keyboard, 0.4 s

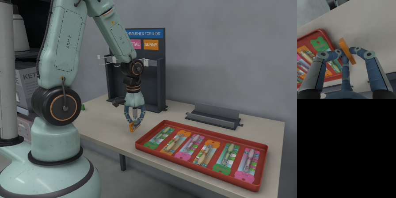R -71 416 835, 1 100 1, -8 -1 100, 9, tips 0 -12 145, 15 8 147, -9 2 144. Base. Camera 493, -1 34 94, 100 3 0

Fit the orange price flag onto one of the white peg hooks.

> a12 r84 w41 e22 j1 x9
